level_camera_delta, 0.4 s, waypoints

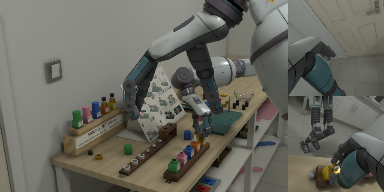R 231 648 1448, 0 100 0, 51 0 -86, 26, tips 22 34 153, 34 81 155, 9 81 155. L 49 215 595, 0 100 0, 100 0 -3, 119, tips 21 14 152, 30 -130 154, 6 -130 154. Base. Camera 733, -1 31 95, 100 3 0

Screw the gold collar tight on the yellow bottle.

R500500500501500499481t502526493i498489497m500490496 L500500500 B500500500
